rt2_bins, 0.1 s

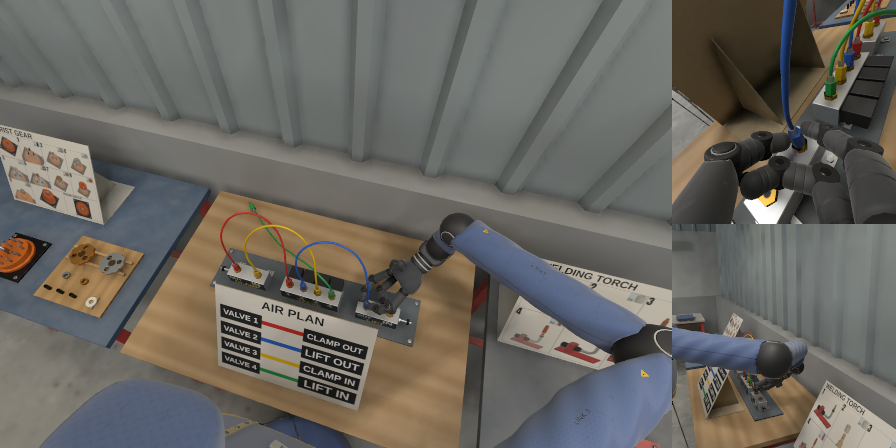R 555 -110 96, -66 52 -55, 74 56 -36, 0, tips 0 -3 168, 15 31 178, -15 -25 119. Base. Camera 195 -134 1063, 52 19 -84, 33 -94 -1

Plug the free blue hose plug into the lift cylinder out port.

0 128 128 128 128 128 128 255 128 126 128 128 128 128 128 128 128 128 128 128
